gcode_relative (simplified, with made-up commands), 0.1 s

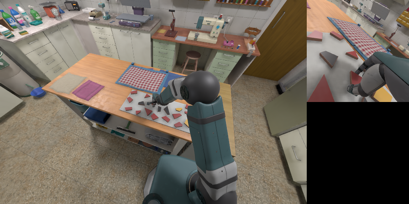R 499 370 24, -5 19 -98, 92 40 3, 20, tips 15 22 125, 15 70 126, 6 44 74. Base. Head 19 53. Camera 10 198 733, 57 20 -80, 33 -94 0

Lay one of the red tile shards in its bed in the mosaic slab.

G91 G1 X0.0 Y0.1 Z0.5 A0.0 B0.0 C0.0 S4.5
M100 (thumb) 0.0 1.0 0.0
M100 (middle) 0.0 0.0 -1.0
